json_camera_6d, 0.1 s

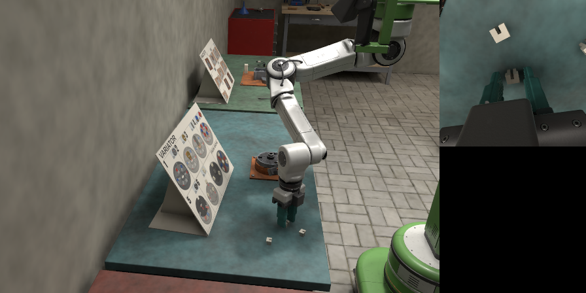R 208 229 1258, -1 89 45, -76 29 -58, 32. Base. Camera 799, 1 -89 -46
{"arm": {"position": [0.208, 0.229, 1.258], "rotation": [0.646, 0.353, -0.677, -0.763, 0.287, -0.579], "gripper": 0.032}, "base": [0.000, 0.000, 0.000]}

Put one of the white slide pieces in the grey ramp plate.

{"arm": {"position": [0.208, 0.229, 1.258], "rotation": [0.645, 0.353, -0.678, -0.764, 0.287, -0.577], "gripper": 0.000}, "base": [0.000, 0.000, 0.000]}
